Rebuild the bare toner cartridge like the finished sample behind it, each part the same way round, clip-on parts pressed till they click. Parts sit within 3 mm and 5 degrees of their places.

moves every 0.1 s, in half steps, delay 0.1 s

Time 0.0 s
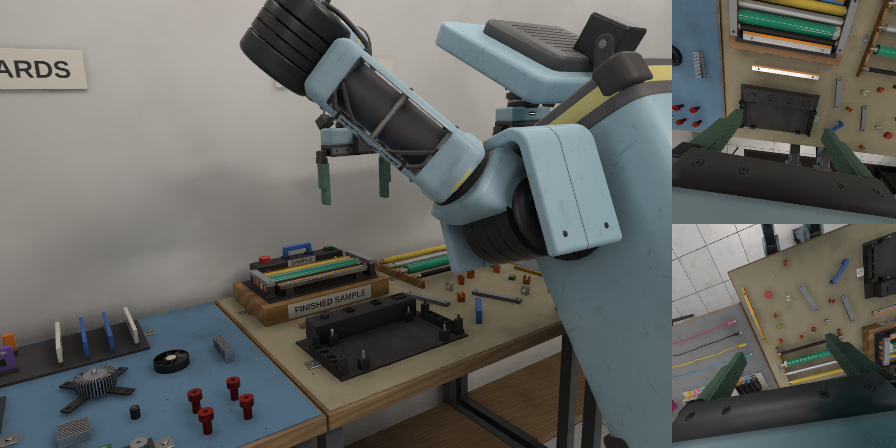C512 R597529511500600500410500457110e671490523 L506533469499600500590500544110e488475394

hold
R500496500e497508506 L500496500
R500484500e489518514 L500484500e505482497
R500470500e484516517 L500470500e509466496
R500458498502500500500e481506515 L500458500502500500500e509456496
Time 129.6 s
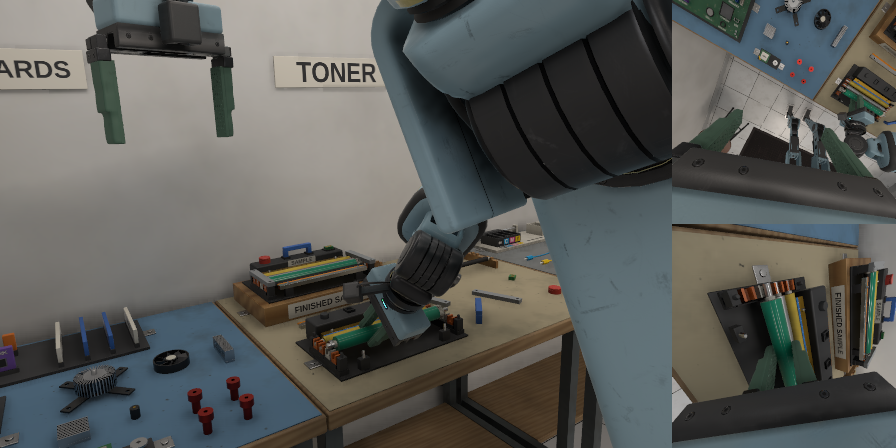C512 R508587439465573559462432562023e561513468 L457500378499600500569500573110e473437302

R500512500
R498512500
R498512500
hold
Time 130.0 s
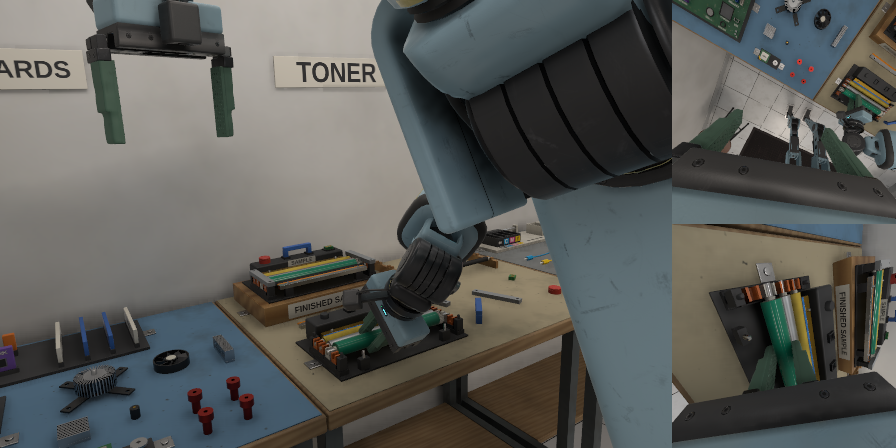C512 R508590439465573559462431562023e560515467 L457500378499600500569500573110e473437302

hold
hold
R500504500498500498510
R500504500498500498506
hold
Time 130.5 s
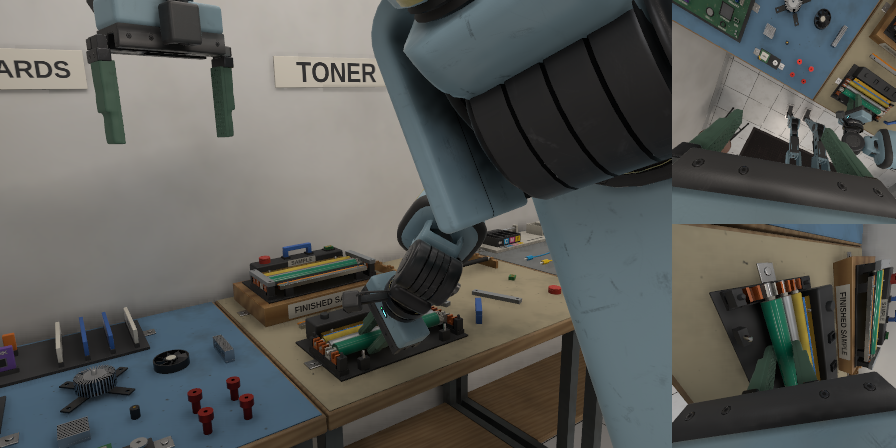C512 R508590439465573559462431562030e560515467 L457500378499600500569500573110e473437302

hold
R503496496
R506486489502500502500
R514468490
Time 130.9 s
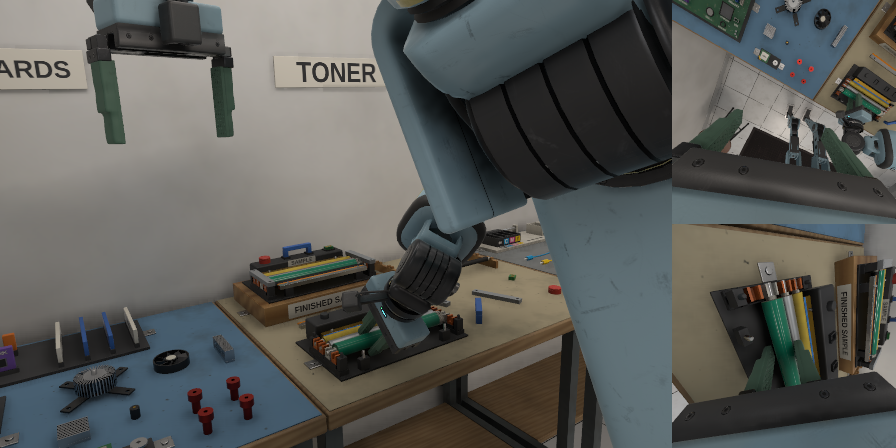C512 R508590439466573559461432562029e560515467 L457500378499600500569500573110e473437302

R527452499
R540452528498500500500
R549460564
R557472588496500497500e580452570
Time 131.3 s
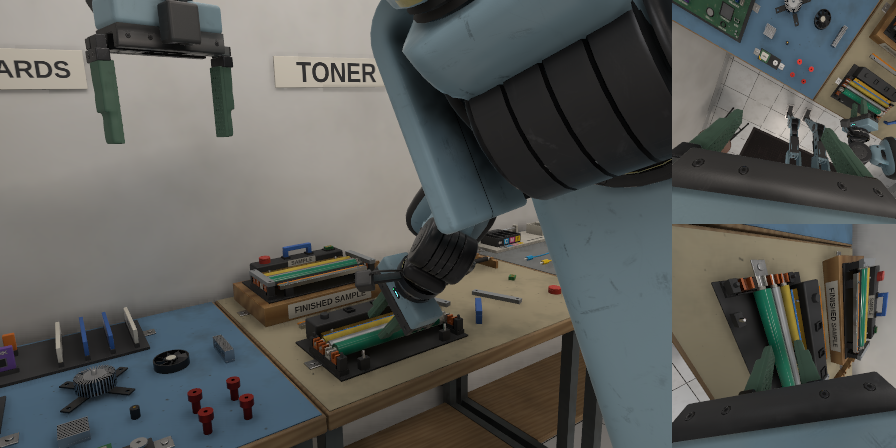C512 R513581440465573559462431562029e563510471 L457500377499600500569500573110e473437302

R559482597e593452567
R557486598496500497500
R554490600496502497500
R554498600495502495500
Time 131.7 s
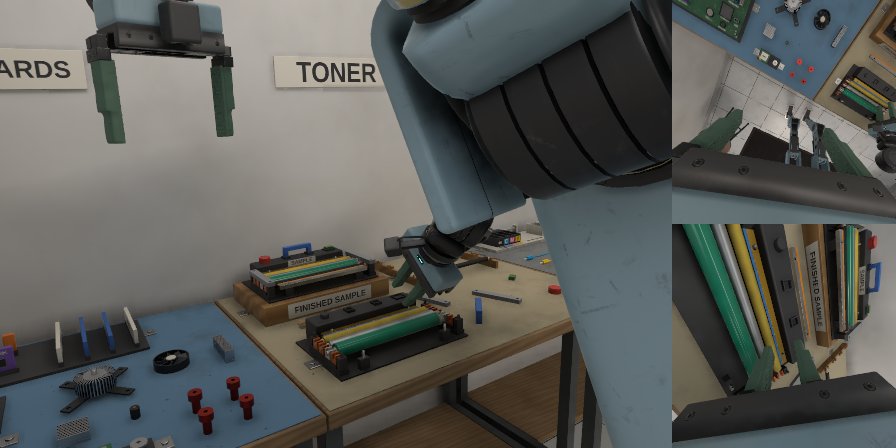C512 R526576460466575557461434564029e584500486 L457500378499600500569500573110e473437302

R554498602494500497500e614470530
R554500602494500497500e612472519
R552504601494500497500e618496510
R550506603496500497500e613504503
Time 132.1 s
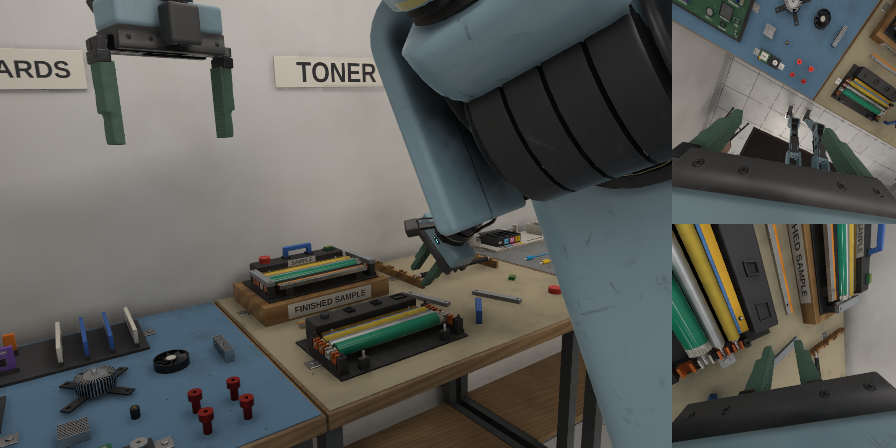C512 R538576482468578554460438567029e609494493 L457500378500600500569500573110e473438302

R552512603496500497500e601514495
R550510603496500497500e588516488
R550516603496500497500e572506487
R543522596496500497500e547500491
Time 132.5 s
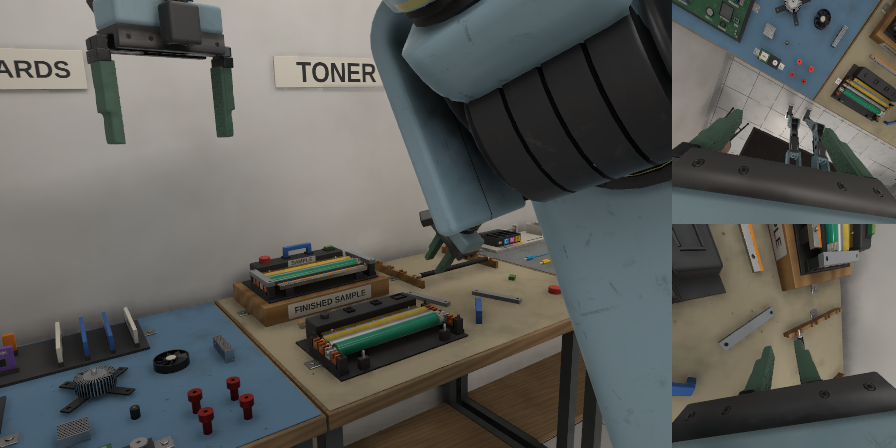C512 R550578505470581551458441569029e632497492 L457500378499600500569500573110e473437302

R535528582e530510493
R526526568e517518495
R517528548
R507524528498500500500
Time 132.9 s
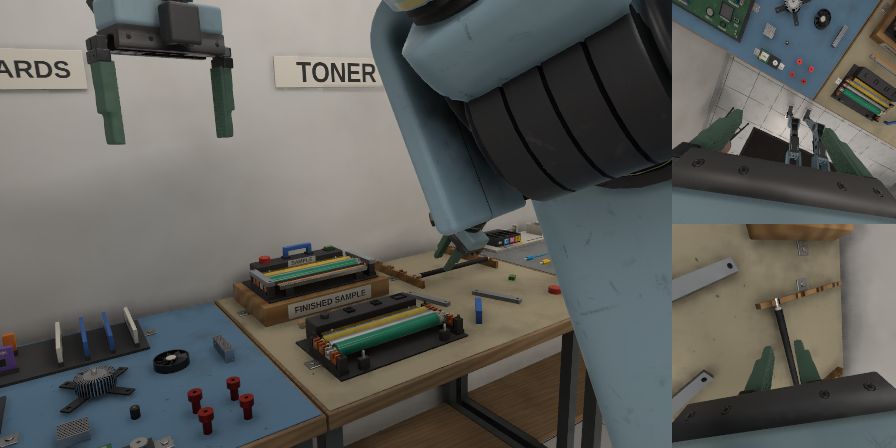C512 R558583523471582550458443570029e640499490 L457500378499600500569500573110e473438302

R499518514
R497510506
R500504502
R500500500
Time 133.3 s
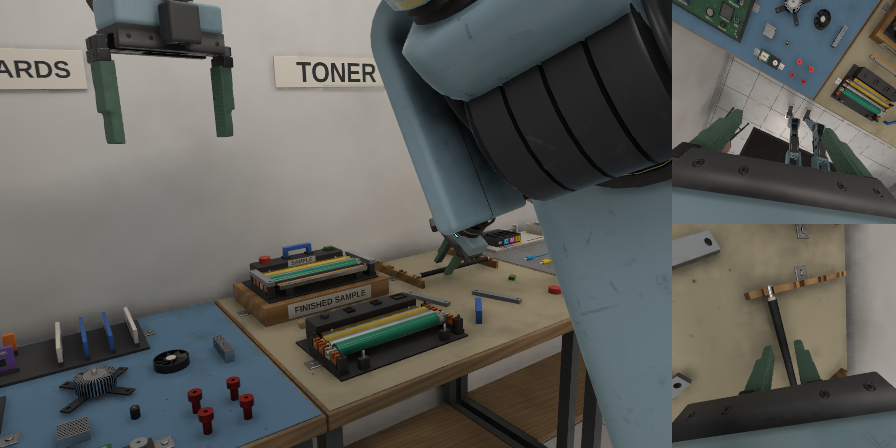C512 R559588528471582549457443570029e638500490 L457500378499600500569500573110e473437302

hold
hold
hold
R497508506500502500497
R496516509
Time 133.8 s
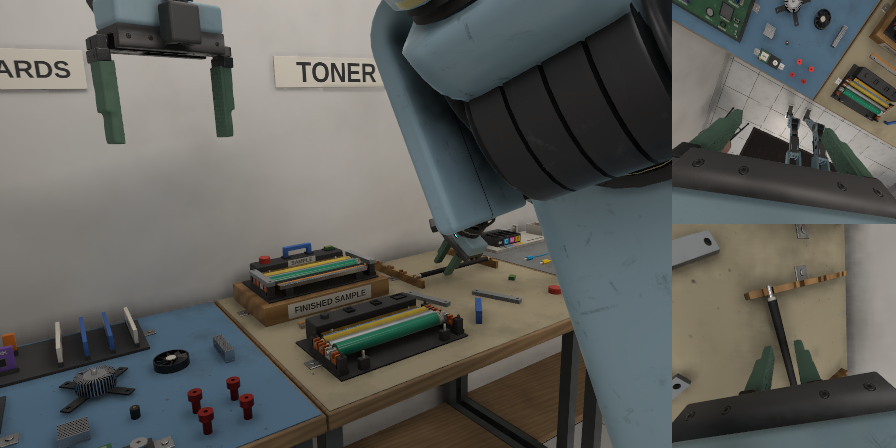C512 R559588528471582549458443571029e638500490 L457500378499600500569500573110e473437302

R497516507
R497510506
hold
hold
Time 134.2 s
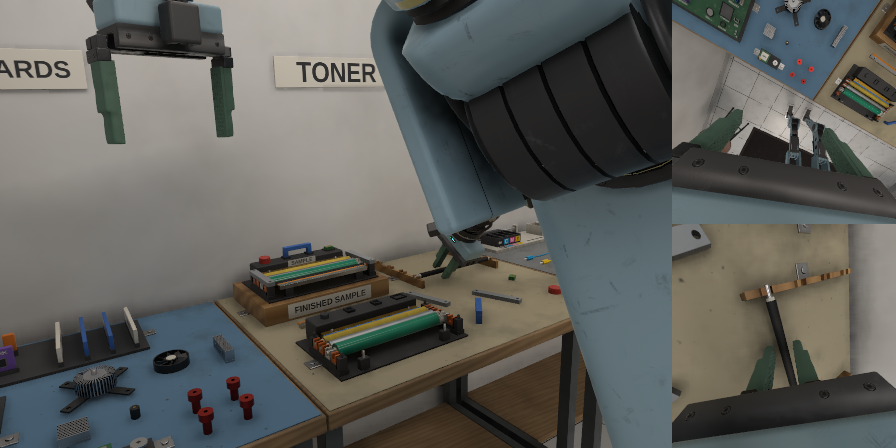C512 R558591529471582549458443571026e636502491 L457500378499600500569500573110e473437302

hold
R500500500500500500495
hold
R500500500500500500495
R500500500500500500495
hold
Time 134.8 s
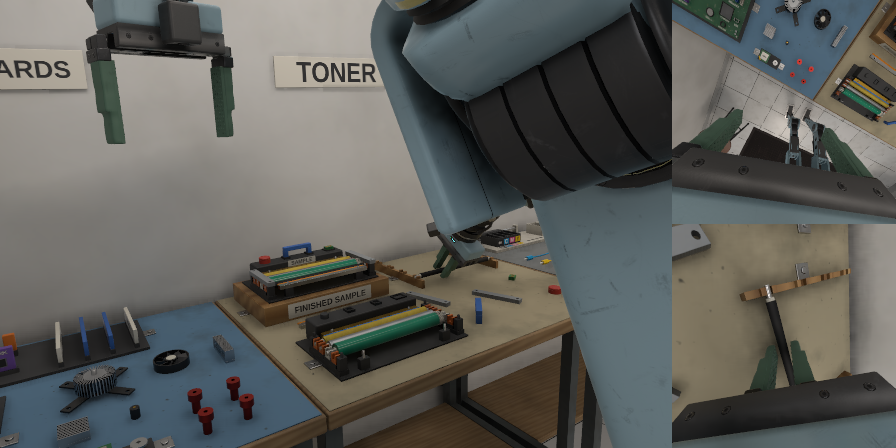C512 R558590529471582549458443571020e636502491 L457500378499600500569500573110e473437302

R500500500500500500495
hold
R500500500500500500497
hold
R500500500500500500497
R500496500500500500497
R500490500500500500497
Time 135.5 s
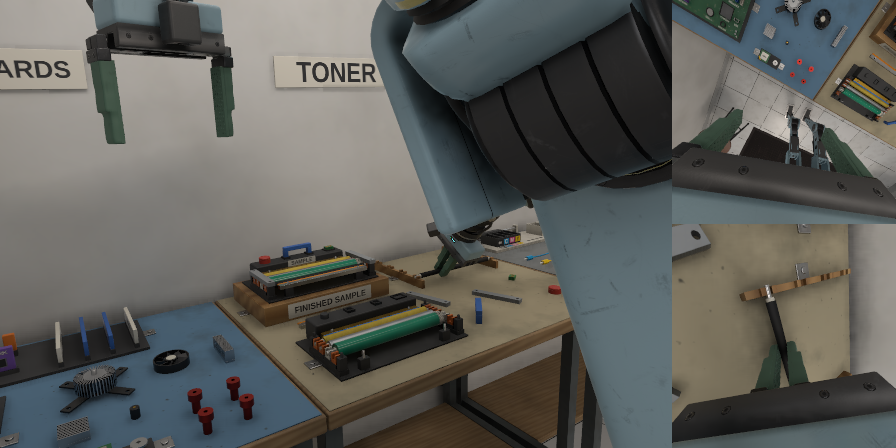C512 R558590529471582549458443571011e636502491 L457500378499600500569500573110e473437302

R500482500500500500497
R500478500500500500497
R500482500500500500497
R500488500502500500497
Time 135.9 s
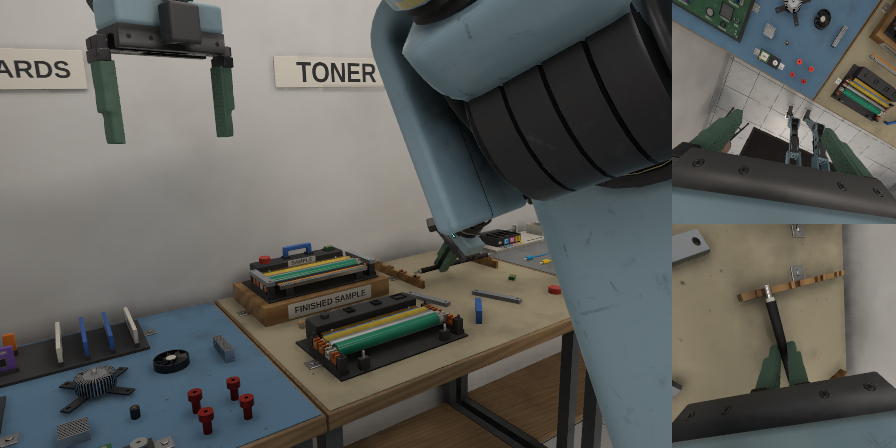C512 R558587529471582549458443571011e637500491 L457500378499600500569500573110e473437302

R500492500502500500497
R500496500500500500497
R500498500500500500497
R500500500500500500497
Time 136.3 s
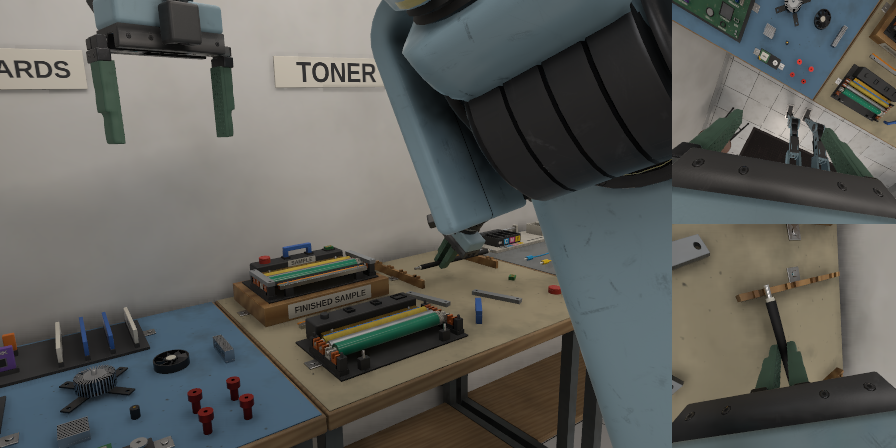C512 R558585529471582549458443571011e638500490 L457500378499600500569500573110e473437302

R500500500500500498497
R500500500500500498497
R500500500500500500497
R500492500500500500497
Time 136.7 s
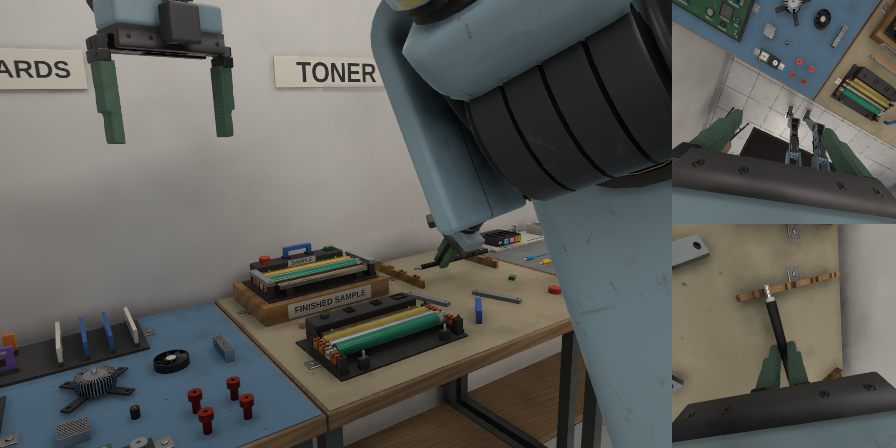C512 R558585529472582549458443571011e638500490 L457500378499600500569500573110e473437302

R500478498500500500497
R493466482502500500497
R480460457504500503497
R464460430506500503497e487488504
